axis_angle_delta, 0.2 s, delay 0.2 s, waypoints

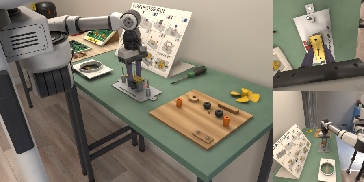R 587 113 54, 0 0 -100, -100 -6 0, 30. Base. Camera 96 -648 483, 48 73 -48, 82 -57 -6

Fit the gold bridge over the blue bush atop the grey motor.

position: 0.0 0.0 0.0; gripper: 3.9
base: 0.0 0.0 0.0
